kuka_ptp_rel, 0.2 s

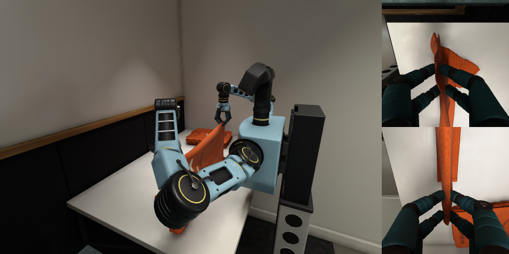R joints -1 103 34 128 122 -107 46, 311 -308 259, -1 0 -100, 100 0 -1, 0, tips 19 -6 131, 19 10 131, -19 8 130, -19 -8 130. L joints 125 81 -88 130 -61 113 55, 306 292 258, 0 0 -100, 100 -1 0, 1, tips 18 -2 128, 19 -19 129, -19 -11 128, -19 6 127. Torso joints 611. Base. Camera -46 777 606, 45 -84 -31, -88 -47 -3

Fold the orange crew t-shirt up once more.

L: GRIP(0.0)
